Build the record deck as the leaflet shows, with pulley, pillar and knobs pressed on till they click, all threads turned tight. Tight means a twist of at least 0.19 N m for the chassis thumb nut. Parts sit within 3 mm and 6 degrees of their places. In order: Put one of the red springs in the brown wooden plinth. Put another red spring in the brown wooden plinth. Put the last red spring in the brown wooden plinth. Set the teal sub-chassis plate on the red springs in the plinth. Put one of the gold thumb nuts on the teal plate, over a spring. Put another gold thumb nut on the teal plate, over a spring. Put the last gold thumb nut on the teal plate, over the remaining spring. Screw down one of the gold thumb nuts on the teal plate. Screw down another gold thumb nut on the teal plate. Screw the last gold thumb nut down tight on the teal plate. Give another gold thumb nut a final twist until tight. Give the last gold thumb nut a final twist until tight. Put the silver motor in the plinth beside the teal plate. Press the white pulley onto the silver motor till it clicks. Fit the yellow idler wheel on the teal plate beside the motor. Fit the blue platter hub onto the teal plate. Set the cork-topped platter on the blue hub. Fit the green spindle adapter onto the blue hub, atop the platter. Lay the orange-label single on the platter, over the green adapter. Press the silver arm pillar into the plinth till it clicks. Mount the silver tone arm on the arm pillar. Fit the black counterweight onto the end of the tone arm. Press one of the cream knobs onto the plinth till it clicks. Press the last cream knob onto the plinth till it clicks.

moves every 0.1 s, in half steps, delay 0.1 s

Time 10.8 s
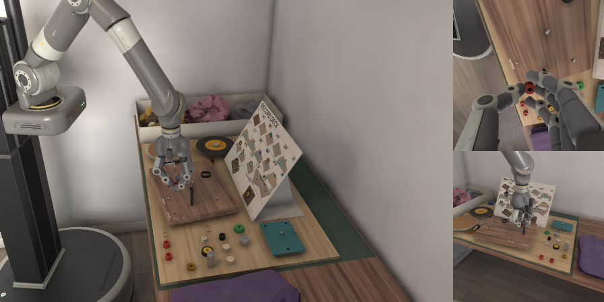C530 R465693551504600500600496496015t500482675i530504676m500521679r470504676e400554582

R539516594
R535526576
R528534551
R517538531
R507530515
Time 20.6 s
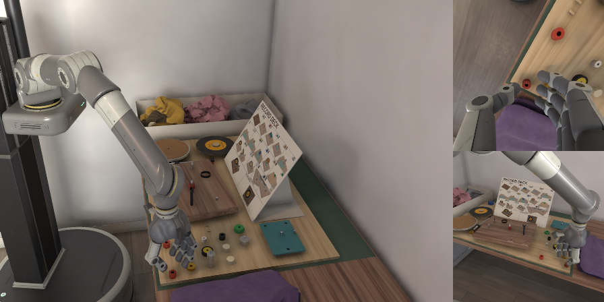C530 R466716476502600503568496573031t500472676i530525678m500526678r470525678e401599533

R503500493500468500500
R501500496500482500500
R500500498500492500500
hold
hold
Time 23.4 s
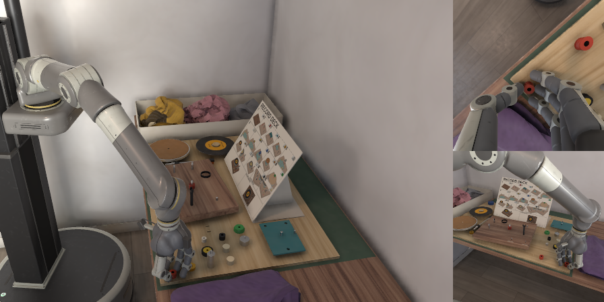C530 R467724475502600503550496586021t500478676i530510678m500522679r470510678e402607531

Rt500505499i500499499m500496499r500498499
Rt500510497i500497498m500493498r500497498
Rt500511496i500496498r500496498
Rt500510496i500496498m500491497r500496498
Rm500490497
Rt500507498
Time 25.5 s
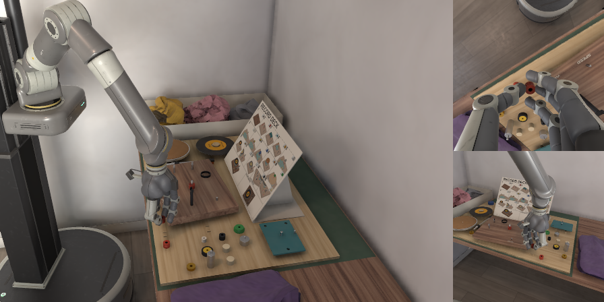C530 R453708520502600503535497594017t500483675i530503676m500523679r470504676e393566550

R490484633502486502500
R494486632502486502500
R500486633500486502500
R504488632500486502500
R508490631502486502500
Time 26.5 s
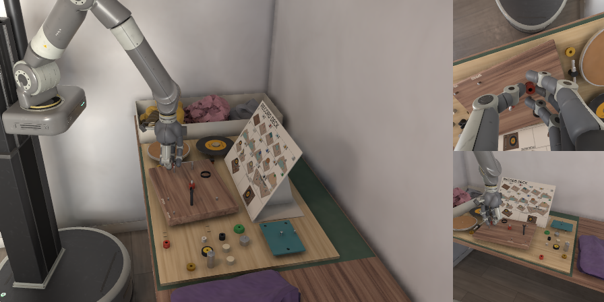C530 R454702589500600503510497599017t500483675i530503676m500523679r470504676e398552582

R507508533
R504508518
R501504506
hold
R500500500
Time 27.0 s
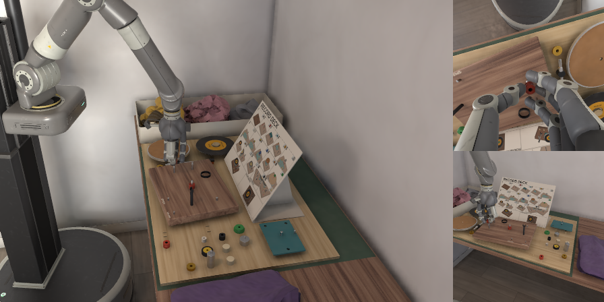C530 R456704598500600504508496600017t500483675i530503676m500523679r470504676e401553585

hold
hold
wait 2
R500502500
R499506496
R497508495
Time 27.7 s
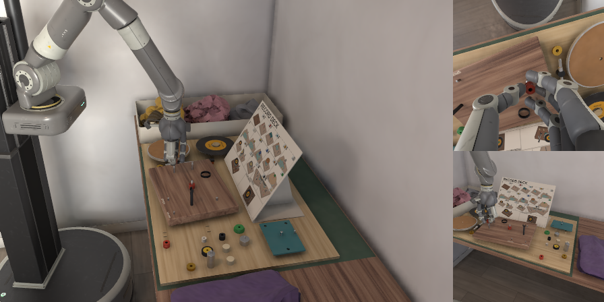C530 R456704598500600504508496600017t500483675i530503676m500523679r470504676e401554585

R497510495
R500510498
R500510500
R500510500m500487496r500499500
R500512500
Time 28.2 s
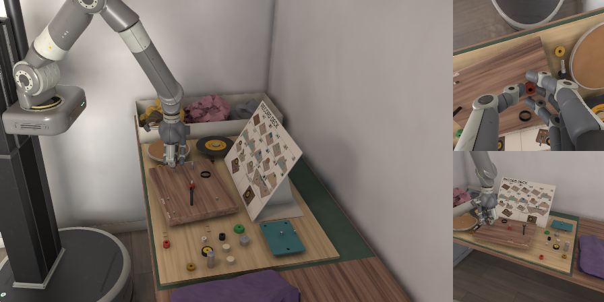C530 R456707597500600504508496600017t500483675i530503676m500523679r470504676e403555585

R500512500
R500510500
R500510500
R500512500
R500514500
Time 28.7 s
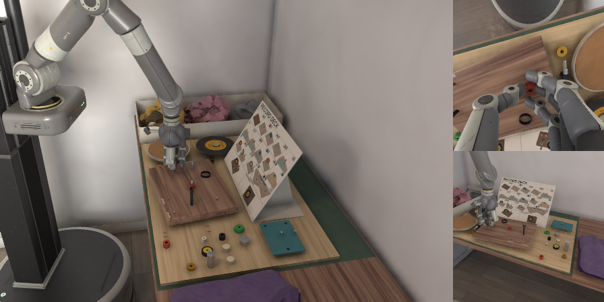C530 R456710597500600504508496600016t500483675i530503676m500523679r470503676e405557585

R500510500
R500510500
R500512500
R500512500
R500510500
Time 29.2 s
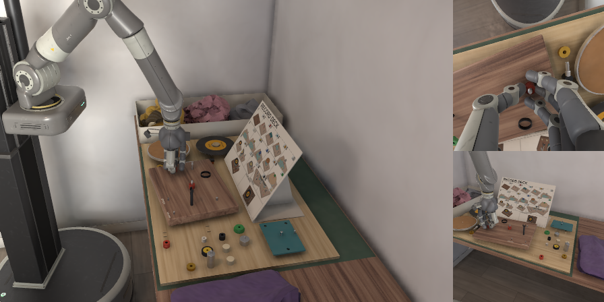C530 R456714597500600504508496600016t500483675i530503676m500523679r470503676e407559585

R500508500
hold
hold
R500500500
hold
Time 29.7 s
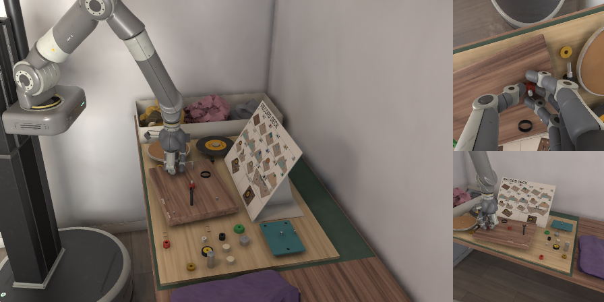C530 R456714597500600504508496600016t500483675i530503676m500522679r470503676e408560585

hold
hold
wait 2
Rt500504499m500493498
Rt500501500m500499500
Rt500499500i500502500m500501500r500502500
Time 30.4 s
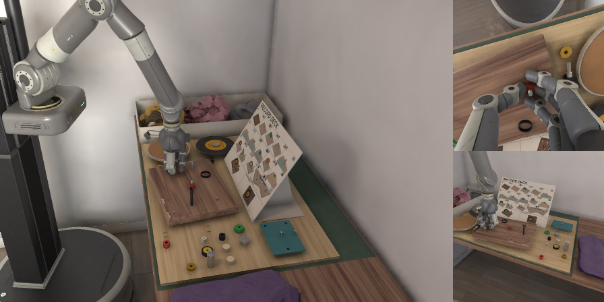C530 R456714597500600504508496600017t500483675i530503676m500523679r470503676e408560584

Rt500497500i500503500m500503500r500503500
Rt500496499i500505500m500503499r500505500
Rt500492500i500512501m500507499r500512501
Rt500488501i500518502r500518502
Rt500490501i500516502m500502500r500516502
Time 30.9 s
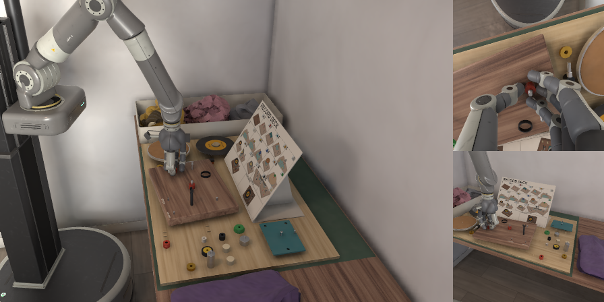C530 R456714597500600504508496600025t500479675i530509676m500527678r470508676e408560585

Rt500492501m500497500r500511501
Rt500494501i500505501m500495500
Rt500495501
hold
R500492500r500501501
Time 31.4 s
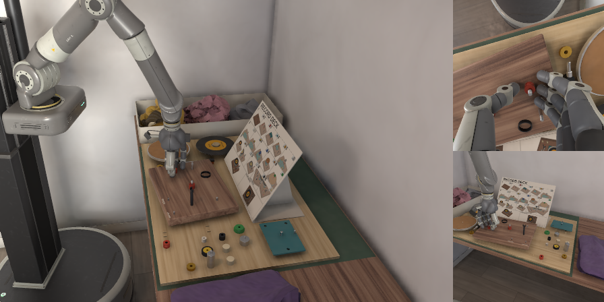C530 R456714597500600504508496600033t500469676i530525678m500526678r470524677e408560585

R500470500
R500452498t500502500
R500442490500506500500t500505500
R500446473500518500500
R500460445502534500500
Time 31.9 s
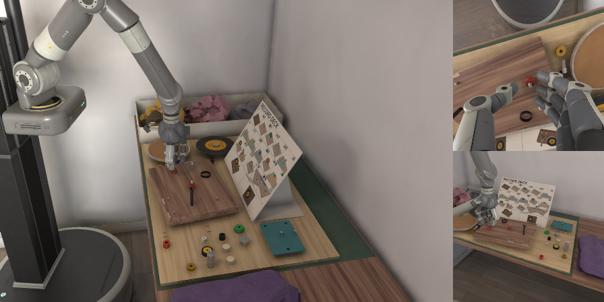C530 R456705596500600504509496599033t500469676i530525678m500525678r470526678e401554585

R501474420502548500500
R504484405500560500500
R505492401500564500500
R504498399500564500500
R502504397500564502500
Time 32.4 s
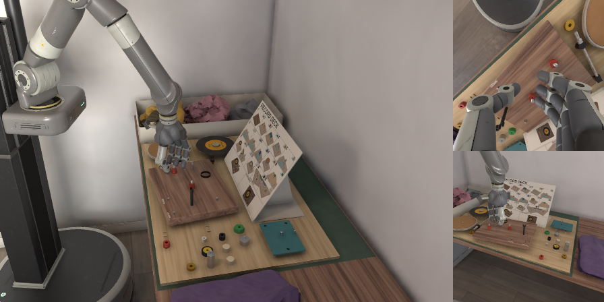C530 R457698575503600503554496584030t500472676i530525678m500525678r470526678e395551579

R502508397500564500500
R502512397498564500500
R502512397498564500500
R503516399500564500500
R503518401500564498500
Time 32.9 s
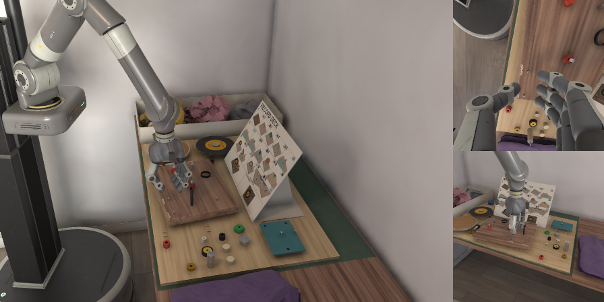C530 R457700546503600502593496537030t500472676i530525678m500525678r470525678e397556571

R503522401498564498500
R503526401498562500500
R504530407498558500500
R502532418498552500500
R502532434498542498500
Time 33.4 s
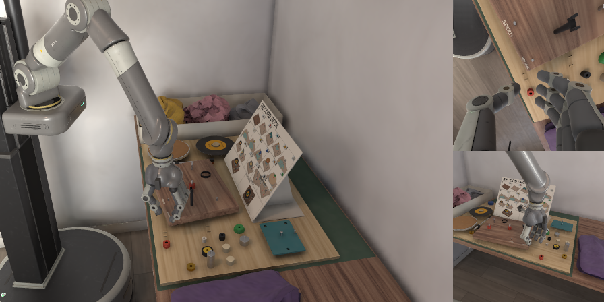C530 R458707519503600499598497478030t500472676i530525678m500525678r470525678e404566563

R501534449498532498500
R501532465500520498500
R500524484500510498500
R501514494498504500500
R500506500
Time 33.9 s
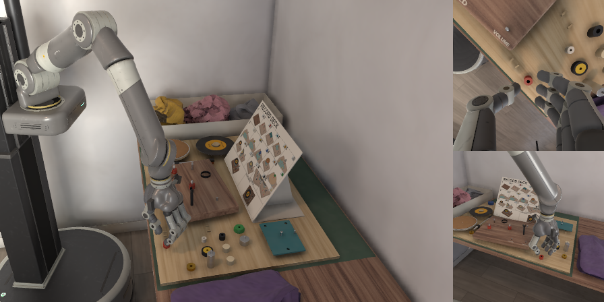C530 R459716506503600498588496453030t500472676i530525678m500525678r470525678e409576557

R500502500500500500500
hold
hold
hold
R500512500
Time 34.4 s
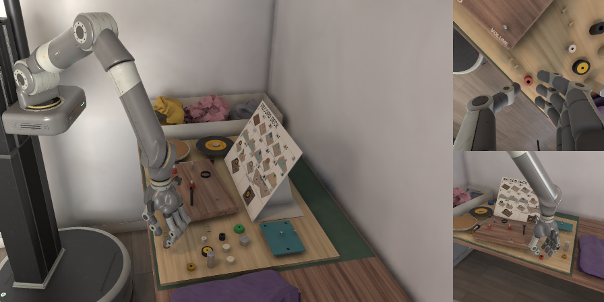C530 R459716506503600498588496452030t500472676i530525678m500525678r470525678e409576557

R498526500
R498532500
R500530500
R500520500
R500512500
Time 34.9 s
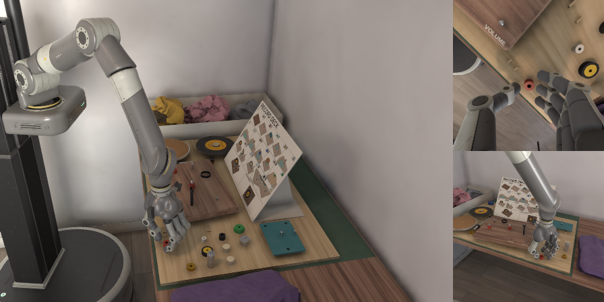C530 R458723506503600498588496452030t500472676i530525678m500525678r470525678e411581555

R500506500
hold
hold
Rt500506500i500495500m500495500r500494500
hold
Ri500495500m500495500r500494500
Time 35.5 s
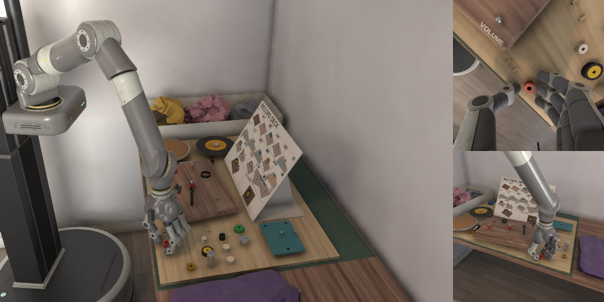C530 R458724506503600498588496452029t500473676i530524678m500525678r470525678e411581555

Rt500506500i500495500m500495500r500494500
Rt500506500i500495500m500495500r500494500
Rt500501500i500495500m500499500r500494500
Ri500495500r500494500
Ri500495500m500500499r500494499
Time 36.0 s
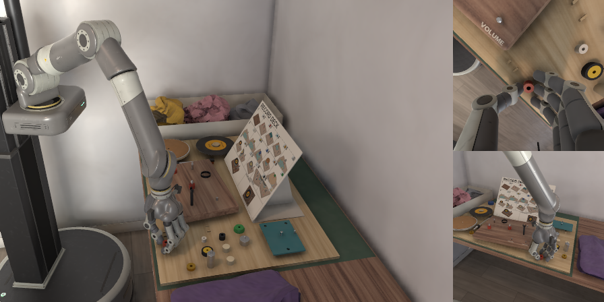C530 R458724506503600498588496452019t500478677i530516678m500520679r470514679e411581555

Ri500495499r500494499
Ri500495500r500495500
Ri500495500
Rt500502499i500499500r500501500
Rt500506498i500500499m500497499r500499499
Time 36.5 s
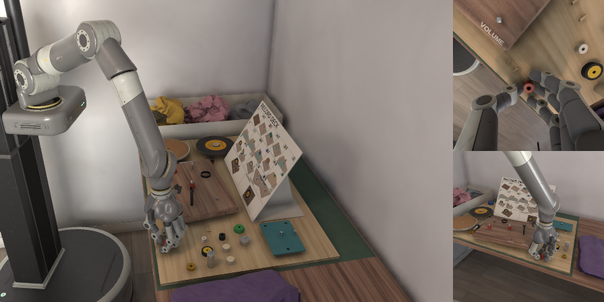C530 R458724506503600498588496452020t500478676i530509678m500521678r470507678e411581555

Rt500510496i500498498m500495498r500497498
Rt500512496i500496498m500493498r500495498
hold
Rt500505499i500499500r500499500
Rt500501500i500502501m500493498r500502501
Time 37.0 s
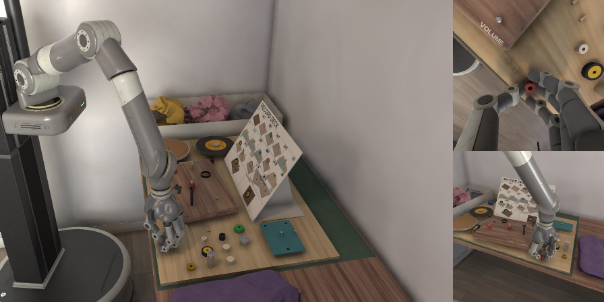C530 R458724506503600498588496452016t500483675i530506676m500522678r470504676e411581555

hold
hold
Rt500503499m500493498r500499500
hold
R500490500
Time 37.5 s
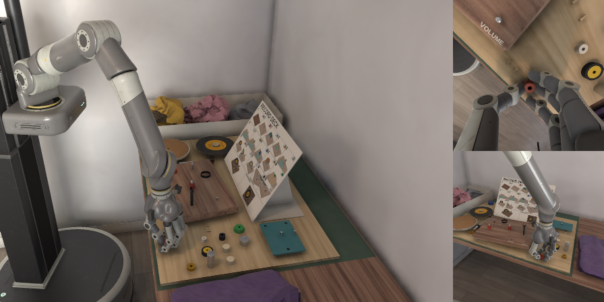C530 R458724506503600498588496452017t500481675i530508677m500522678r470506677e411581555

R500472502
R499456513
R493448532
R489448560
R485450589500498500500i500499500m500493498
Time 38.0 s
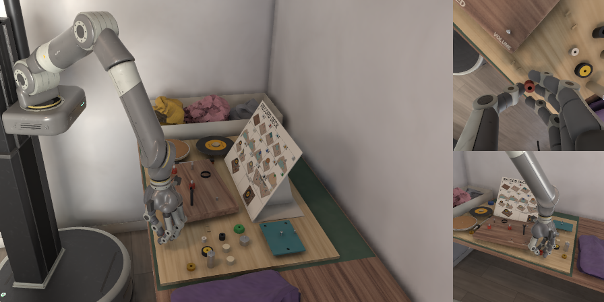C530 R458716509503600498588496452017t500481675i530508677m500522678r470504677e408574559

R485454610
R489460619
R496468622500498502500t500505499m500492498
R502472622t500504499m500493498
R508476623t500503499i500501500r500501500
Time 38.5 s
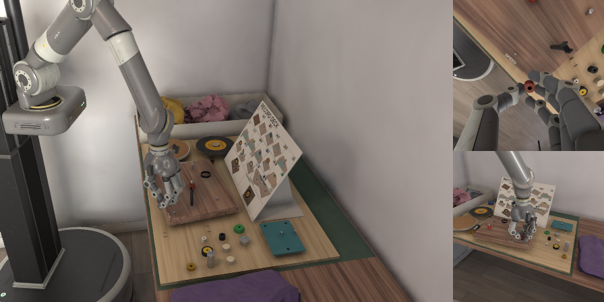C530 R455703542504600497589495454016t500481676i530507677m500521678r470504677e402556582

R514480622500498502500
R523484622
R531486622t500504499
R534490617502498500500
R539496614
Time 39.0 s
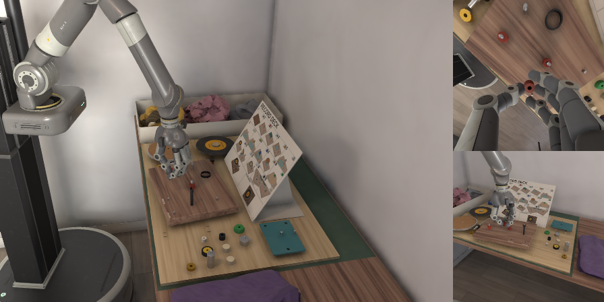C530 R461698576503600497589496455017t500481676i530508677m500521678r470505677e401552601

R543502603500498502500
R542508589500498502500
R536514572
R526520552
R519522533i500499500
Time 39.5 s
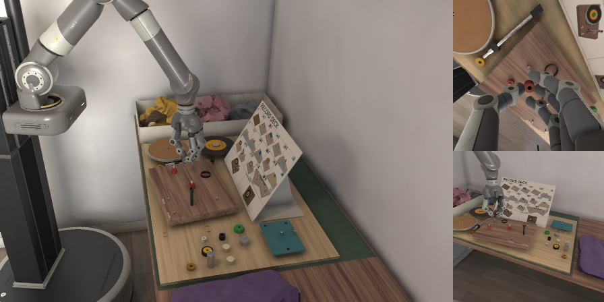C530 R471700600503600497590497456017t500481676i530508677m500521678r470505677e407557613

R512520516
R503512505
Rm500493498
R500500500
hold
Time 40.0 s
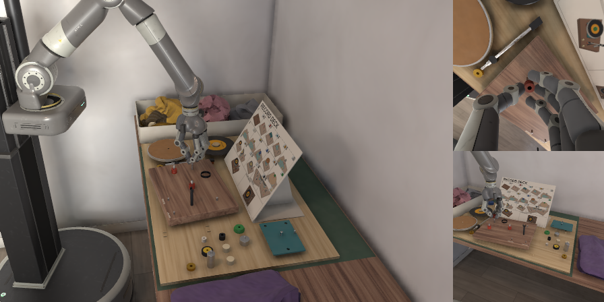C530 R473704604503600497590496456017t500481676i530507677m500521678r470505677e409559614

hold
R500500498
hold
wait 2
R498502500500498498500
R496506499499498496500
